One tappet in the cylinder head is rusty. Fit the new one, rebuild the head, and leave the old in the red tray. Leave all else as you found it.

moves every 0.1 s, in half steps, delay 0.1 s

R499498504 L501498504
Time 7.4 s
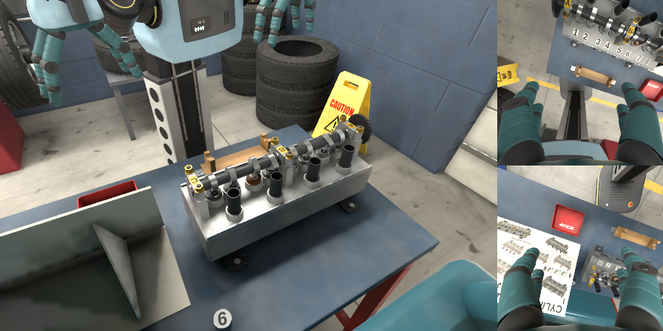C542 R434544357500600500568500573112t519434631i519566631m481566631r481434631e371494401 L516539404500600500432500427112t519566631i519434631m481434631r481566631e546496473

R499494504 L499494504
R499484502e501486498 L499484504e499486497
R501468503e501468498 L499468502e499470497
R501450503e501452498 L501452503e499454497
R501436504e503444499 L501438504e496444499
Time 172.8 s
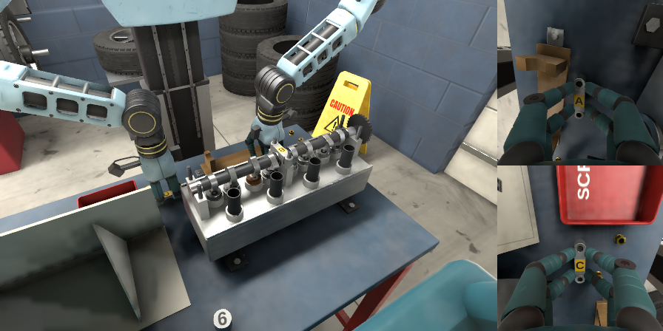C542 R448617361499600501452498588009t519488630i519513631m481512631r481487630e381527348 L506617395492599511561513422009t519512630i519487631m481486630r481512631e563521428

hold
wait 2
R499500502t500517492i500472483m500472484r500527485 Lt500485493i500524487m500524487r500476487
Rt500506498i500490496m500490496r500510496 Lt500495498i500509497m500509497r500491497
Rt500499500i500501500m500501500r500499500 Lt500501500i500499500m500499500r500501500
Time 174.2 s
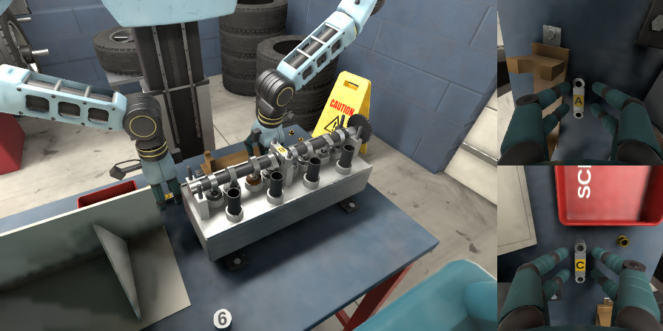C542 R448618361500600501452499588032t519476631i519524631m481524631r481476631e381528348 L506619395492599510561513422029t519524631i519479630m481476631r481524631e562522428

hold
hold
L499472502t500496500i500504500m500504500r500496500
L499438502
L500398500500504500500t500501500i500501500m500501500r500499500
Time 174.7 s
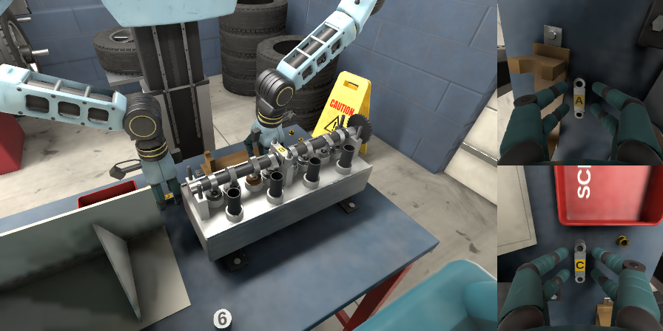C542 R448618361500600501452499588032t519476631i519524631m481524631r481476631e381528348 L506618396491599510561513422032t519524631i519475631m481476631r481523631e563522428

L502372494500514500500t500495498i500510497m500510497r500490497
L504360476498546499500t500501500i500501500m500501500r500499500
L506358458495580497500t500493499i500510497m500510497r500490497e503418481
L508364443493610496500t500488496i500517493m500517493r500483493e492418468
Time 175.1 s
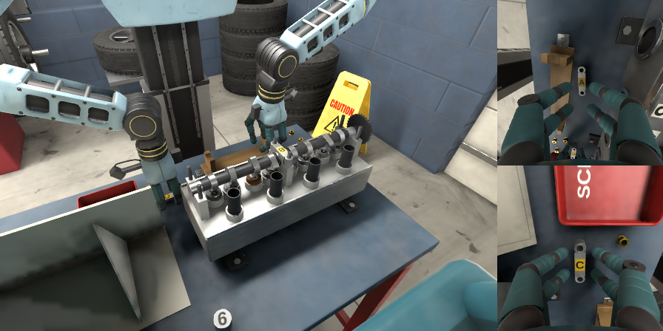C542 R448618361500600501452499588032t519476631i519524631m481524631r481476631e381528348 L507600394492599509555512417021t519520630i519482630m481483630r481517630e566513430

L511372433493626496500t500500501i500498501m500497501r500504501e487424465
L511386426492632497500r500509503e484434470
L512402417491634499500
L516432403492634502500i500494502m500494502
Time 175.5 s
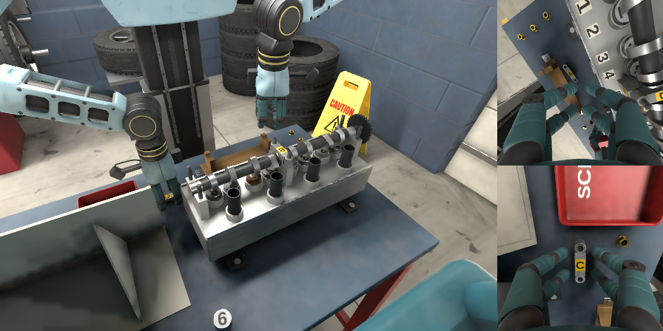C542 R448618361500600501452499588032t519476631i519524631m481524631r481476631e381528348 L508579384500600507494507400015t519517630i519486629m481486629r481514629e565500426

L519462391491632503500
L518502392492618504500
L515534407494596506500
L512550438495562504500
